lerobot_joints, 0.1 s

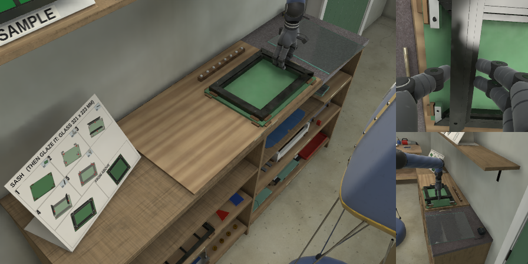R joints 92 75 -109 109 -73 -6 42, 604 -572 90, 0 -1 -100, 17 99 -1, 32, tips 0 -26 176, 15 29 178, -15 29 178. Torso joints 829. Base. Camera 162 823 1124, 37 -58 -73, -84 -54 0
{"j1.pos": 91.7, "j2.pos": 75.2, "j3.pos": -109.0, "j4.pos": 108.7, "j5.pos": -73.5, "j6.pos": -5.8, "j7.pos": 42.5, "grip.pos": 21, "thumb_x.pos": 0.0, "thumb_y.pos": -25.9, "thumb_z.pos": 175.5, "index_x.pos": 15.2, "index_y.pos": 29.0, "index_z.pos": 177.6, "middle_x.pos": -15.2, "middle_y.pos": 29.0, "middle_z.pos": 177.5, "t1.pos": 829.3, "forward.pos": 0.0, "left.pos": 0.0, "turn_left.pos": 0.0}

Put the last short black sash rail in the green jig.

{"j1.pos": 91.1, "j2.pos": 75.7, "j3.pos": -108.7, "j4.pos": 105.8, "j5.pos": -72.9, "j6.pos": -5.2, "j7.pos": 39.2, "grip.pos": 12, "thumb_x.pos": 0.0, "thumb_y.pos": -4.0, "thumb_z.pos": 166.9, "index_x.pos": 15.2, "index_y.pos": 9.3, "index_z.pos": 171.7, "middle_x.pos": -15.2, "middle_y.pos": 9.3, "middle_z.pos": 171.6, "t1.pos": 829.3, "forward.pos": 0.0, "left.pos": 0.0, "turn_left.pos": 0.0}
